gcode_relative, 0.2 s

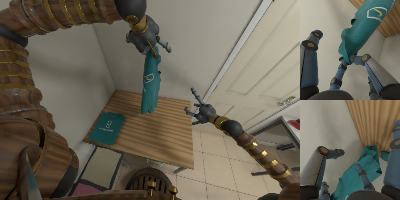R 610 -207 1218, 75 47 -47, -53 84 0, 56, tips 0 -38 179, 146 0 157, 0 38 179, -140 0 163. L 675 127 1597, 76 0 -65, -64 14 -76, 0, tips 0 9 178, 116 0 177, 7 -8 180, -116 0 177. Base. Head 11 49. Camera 113 13 1813, 64 12 -76, 18 -98 0

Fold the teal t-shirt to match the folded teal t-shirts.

T1 G91 G1 X0.6 Y0.1 Z18.5 A0.0 B0.0 C0.0 S55.8
T2 G91 G1 X-0.6 Y0.5 Z18.5
